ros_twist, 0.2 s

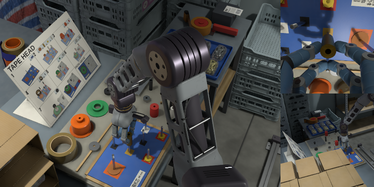R 656 -195 125, 1 0 -100, -10 100 0, 17, tips 18 -15 146, 18 19 146, -18 6 146, -18 -5 146. Base. Camera 232 489 1169, 32 -61 -72, -89 -46 0

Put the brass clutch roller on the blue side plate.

twist: {linear: {x: 0.000, y: 0.000, z: -0.056}, angular: {x: 0.00, y: 0.00, z: 0.00}}
gripper: {position: 0.002}
thumb: {thumb_x: 0.000, thumb_y: 0.000, thumb_z: 0.000}
index: {index_x: 0.000, index_y: 0.000, index_z: 0.000}
middle: {middle_x: 0.000, middle_y: 0.000, middle_z: 0.000}
ring: {ring_x: 0.000, ring_y: 0.000, ring_z: 0.000}
cmd_vel: {linear: {x: 0.000, y: 0.000}, angular: {z: 0.00}}
